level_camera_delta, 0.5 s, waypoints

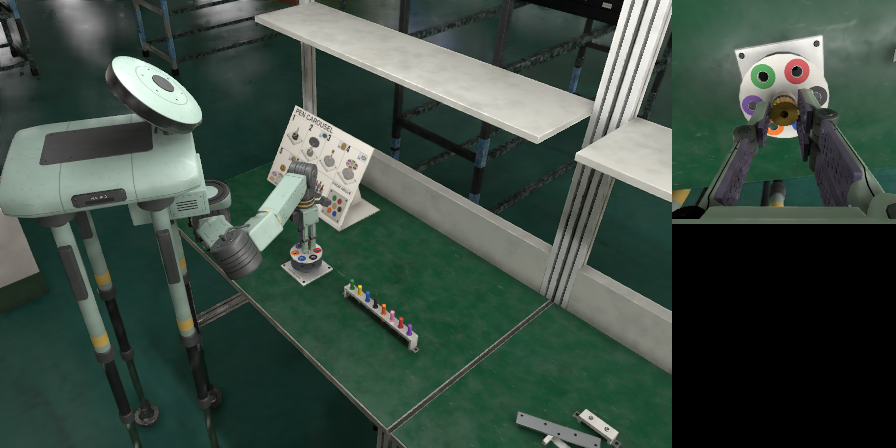R -93 1106 1382, 0 100 0, 52 0 -85, 26. Base. Camera 2013, 0 60 80, 100 0 0

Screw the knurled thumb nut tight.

R501500501500626500493 B500500500
